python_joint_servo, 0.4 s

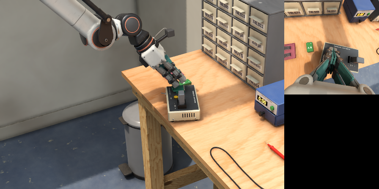R joints 87 53 141 -18 59 33, 3 -812 85, -25 -53 -81, -91 42 0, 0. Torso joints 184. Camera -1192 -189 869, 79 -32 -53, -42 -90 -7
arm.servo_j([1.520, 0.932, 2.456, -0.323, 1.028, 0.570])
arm.gripper.move(0.000)
torso.move(0.184)

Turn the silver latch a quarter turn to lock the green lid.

arm.servo_j([1.555, 0.968, 2.246, -0.146, 1.267, 0.468])
arm.gripper.move(0.016)
